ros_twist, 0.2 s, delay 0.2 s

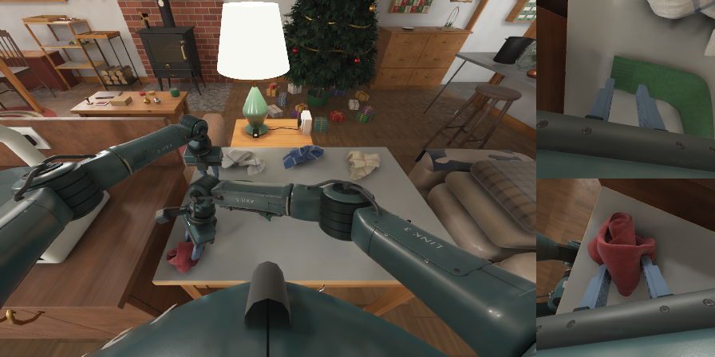R 365 213 788, -23 33 -91, 82 58 1, 43. L 619 204 830, 13 0 -99, 0 -100 0, 30. Base. Head 0 45. Camera 111 0 1320, 71 0 -71, 0 -100 0

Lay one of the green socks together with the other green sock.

right_twist: {linear: {x: 0.013, y: -0.017, z: 0.053}, angular: {x: 0.00, y: 0.00, z: 0.00}}
right_gripper: {position: 0.043}
left_twist: {linear: {x: 0.000, y: 0.000, z: 0.000}, angular: {x: 0.00, y: 0.00, z: 0.00}}
left_gripper: {position: 0.030}
cmd_vel: {linear: {x: 0.000, y: 0.000}, angular: {z: 0.00}}
head: {pan: 0.00, tilt: 0.00}
